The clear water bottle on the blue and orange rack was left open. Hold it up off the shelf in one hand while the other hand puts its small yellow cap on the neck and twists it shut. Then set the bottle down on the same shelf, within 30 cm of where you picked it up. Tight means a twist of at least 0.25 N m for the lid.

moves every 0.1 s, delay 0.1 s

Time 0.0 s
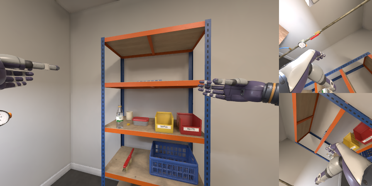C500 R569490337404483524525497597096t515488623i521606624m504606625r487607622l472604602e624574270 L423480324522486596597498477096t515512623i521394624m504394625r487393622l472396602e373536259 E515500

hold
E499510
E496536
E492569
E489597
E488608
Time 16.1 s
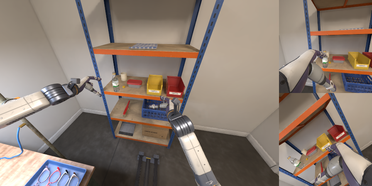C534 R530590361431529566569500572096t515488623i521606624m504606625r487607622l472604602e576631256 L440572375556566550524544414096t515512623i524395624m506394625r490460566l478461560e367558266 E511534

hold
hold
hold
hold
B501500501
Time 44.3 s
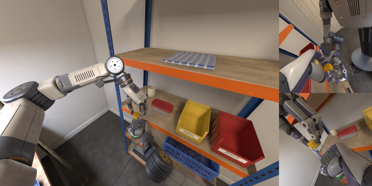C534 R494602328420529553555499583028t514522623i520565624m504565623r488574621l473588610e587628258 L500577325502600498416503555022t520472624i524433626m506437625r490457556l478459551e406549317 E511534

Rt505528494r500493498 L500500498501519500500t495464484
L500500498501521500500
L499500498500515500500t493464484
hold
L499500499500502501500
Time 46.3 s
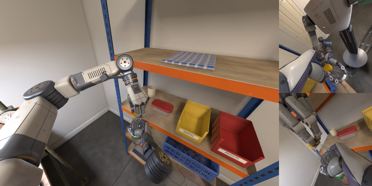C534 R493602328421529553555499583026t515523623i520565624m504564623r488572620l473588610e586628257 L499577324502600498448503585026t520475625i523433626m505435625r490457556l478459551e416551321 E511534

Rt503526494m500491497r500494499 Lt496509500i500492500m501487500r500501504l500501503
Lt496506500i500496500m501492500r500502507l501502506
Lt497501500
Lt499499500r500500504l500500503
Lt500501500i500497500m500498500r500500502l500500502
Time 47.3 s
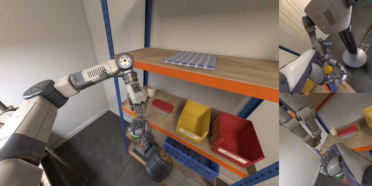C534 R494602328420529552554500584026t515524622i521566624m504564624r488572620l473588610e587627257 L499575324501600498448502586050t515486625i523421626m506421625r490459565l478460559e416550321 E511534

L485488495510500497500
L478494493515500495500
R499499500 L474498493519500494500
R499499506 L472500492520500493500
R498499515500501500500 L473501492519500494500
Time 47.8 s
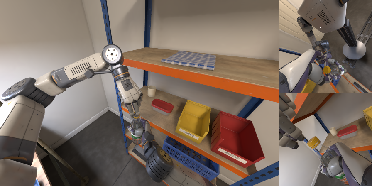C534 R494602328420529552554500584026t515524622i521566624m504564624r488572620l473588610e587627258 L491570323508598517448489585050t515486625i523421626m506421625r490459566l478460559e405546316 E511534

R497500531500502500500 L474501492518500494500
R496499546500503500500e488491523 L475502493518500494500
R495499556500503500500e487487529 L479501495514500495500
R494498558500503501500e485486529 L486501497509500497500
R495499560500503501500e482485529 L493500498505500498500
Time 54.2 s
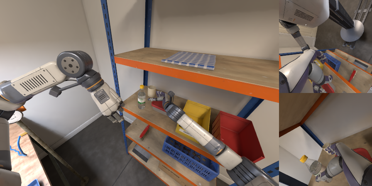C534 R529596385425525561563500578092t515493624i521600625m504600625r488601622l473599605e601606276 L478570320519585550445467577050t515486625i523421626m506421625r490459566l478460559e385549300 E511534

done
